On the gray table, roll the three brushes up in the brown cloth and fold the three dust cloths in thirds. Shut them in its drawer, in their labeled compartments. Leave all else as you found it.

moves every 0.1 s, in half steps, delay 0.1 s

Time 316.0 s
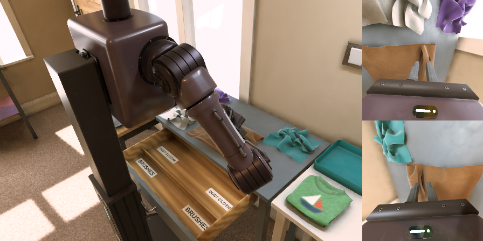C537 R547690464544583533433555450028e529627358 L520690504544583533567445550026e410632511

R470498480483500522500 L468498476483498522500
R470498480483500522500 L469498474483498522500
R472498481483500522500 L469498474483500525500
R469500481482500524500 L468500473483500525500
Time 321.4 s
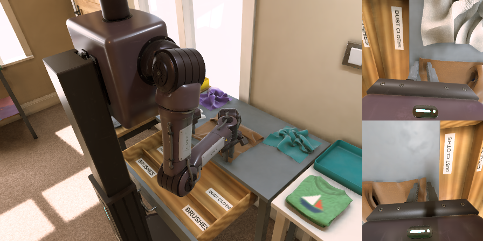C537 R531704445501600500420500439021e483641371 L493704491500600501580499560021e405640470

R497506498500500503497 L497506498
L497506498500500500496
R497508498500500500497
L494504498499500502497
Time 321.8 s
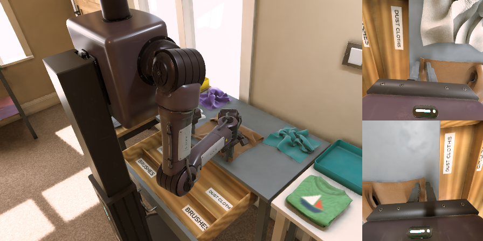C537 R531704445500600500420500439013e483641371 L493704491501600501580499561017e405640471

R497506498499500502497
L497504498499500502497
R497506498499500502497 L497506498
L495506496499500502497
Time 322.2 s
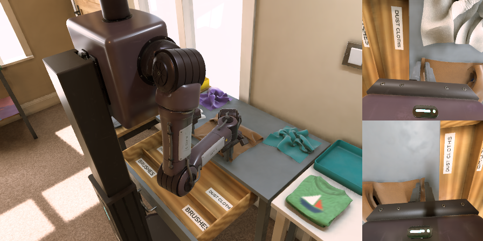C537 R531704445500600500420500439010e483641371 L493704491500600501580499561011e406640470

R498508496500500500500 L495504496
hold
hold
R498506496 L497506498
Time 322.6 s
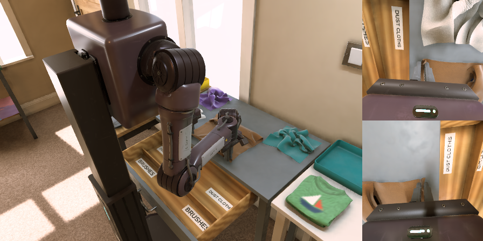C537 R531704445501600500420501439007e483641371 L493704491500600501580499561009e406640470

hold
hold
L497504498
hold
hold
hold
L497506498
hold
L497504498
R498508496
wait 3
R498508496499500502497 L497504498500500500497
L497504498500500500505
hold
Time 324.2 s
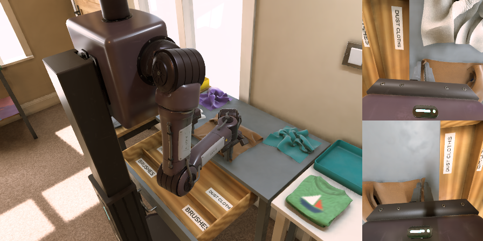C537 R531704445500600500420500439007e483641371 L493704491501600501579499561009e405640470

hold
hold
R496508495 L497504498499500502505
hold
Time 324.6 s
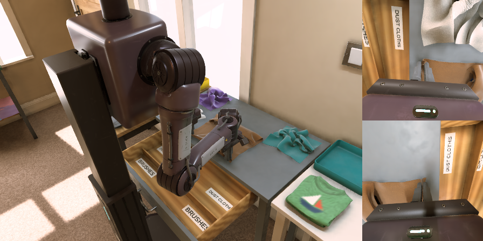C537 R531704445500600500420500439003e483641371 L493704491500600501579499561008e405640470

hold
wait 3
R498498496 L497496498
R499490494 L498486499
R501484496 L502478501
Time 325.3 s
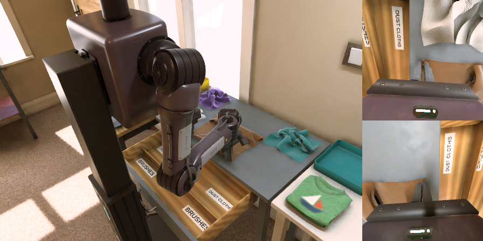C537 R531703445500600500420500439002e482641371 L493703491500600500580500561007e406640470

R501480498 L502474501500502500505
R502474501501502498500 L502472501501502498500
R503472502504502495500 L505472504502500497500
R506470502504500495500 L505472504504500495500
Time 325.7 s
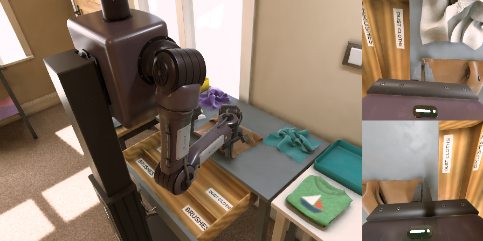C537 R532699445500600500420500440002e481641372 L494698491501600500580499560006e406640469

R508470503504500495500 L506470505504500495500
R506470505504500495500 L506470505504500495500
R506472505502500494500 L506470505504500495500
R510472507503500492500 L510470507505500494500
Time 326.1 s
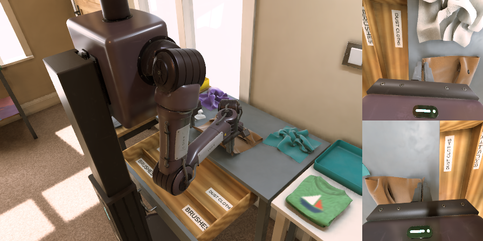C537 R533693446504600503420505440002e480641372 L495692493504600503580495560006e405640470

R513472510506500492500 L514470511505500494500
R514470511508500493500 L516470512505500494500
R514470511505500494500 L514470511506500492500
R514470511505500494500 L514470511506500492500
